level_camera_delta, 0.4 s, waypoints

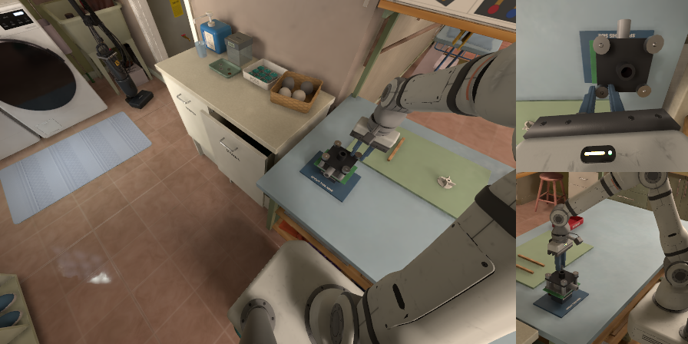R 337 496 379, 0 100 -1, -78 0 63, 23. Base. Camera 626, 0 85 53, 100 0 0

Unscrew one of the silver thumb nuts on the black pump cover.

R500499500500609500508 B500500500
